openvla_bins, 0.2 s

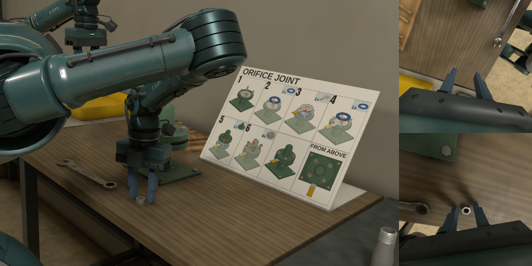R -126 135 928, -7 96 27, 93 15 -32, 34. L -322 -175 1202, -7 96 28, -61 18 -77, 40. Base. Camera 412, 8 -96 -28

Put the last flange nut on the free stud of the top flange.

128 130 128 128 128 128 78 128 128 128 128 128 128 94 128 128 128
